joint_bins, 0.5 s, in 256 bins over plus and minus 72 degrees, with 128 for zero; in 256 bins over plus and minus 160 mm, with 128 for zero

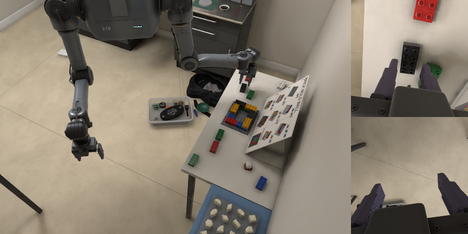R joints 7 0 -6 94 2 -101 4, 468 -205 119, 0 0 -100, 0 -100 0, 94. L joints -1 4 88 88 35 -92 30, 4 649 59, 0 0 -100, 47 88 0, 40. Torso joints 659. Base. Camera 1117 143 1193, -62 5 -79, 9 100 -1

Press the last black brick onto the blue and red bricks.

128 128 128 128 128 128 128 255 134 130 134 117 126 139 127 109 128 128 128 128
